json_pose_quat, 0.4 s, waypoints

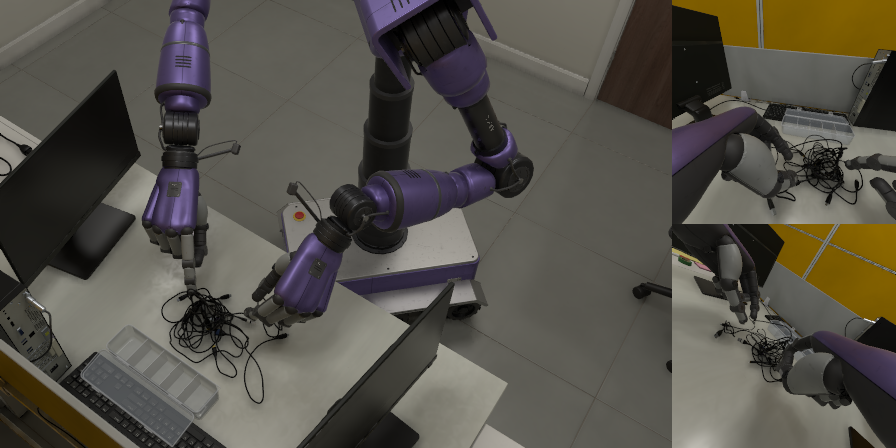R 618 409 799, -1 24 -97, 28 93 23, 0, tips 57 137 165, 51 193 213, 9 70 112, -17 66 103, -38 65 96. L 471 601 845, 59 -19 -79, -30 -95 0, 9, tips 26 -56 218, 37 -106 219, 3 -76 130, -18 -70 116, -37 -68 104. Camera 471 1529 2286, -12 -62 -78, -98 17 2
{"right": {"position": [0.618, 0.409, 0.799], "rotation": [0.023, -0.142, -0.982, -0.119], "gripper": 0.000, "thumb": [0.057, 0.137, 0.165], "index": [0.051, 0.193, 0.213], "middle": [0.009, 0.070, 0.112], "ring": [-0.017, 0.066, 0.103], "little": [-0.038, 0.065, 0.096]}, "left": {"position": [0.471, 0.601, 0.845], "rotation": [0.051, 0.934, -0.145, 0.322], "gripper": 0.009, "thumb": [0.026, -0.056, 0.218], "index": [0.037, -0.106, 0.219], "middle": [0.003, -0.076, 0.130], "ring": [-0.018, -0.070, 0.116], "little": [-0.037, -0.068, 0.104]}}

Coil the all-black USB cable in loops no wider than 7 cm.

{"right": {"position": [0.621, 0.411, 0.798], "rotation": [0.017, -0.146, -0.982, -0.122], "thumb": [0.058, 0.136, 0.165], "ring": [-0.018, 0.066, 0.102]}, "left": {"rotation": [0.052, 0.934, -0.146, 0.322], "gripper": 0.010, "index": [0.036, -0.108, 0.220]}}
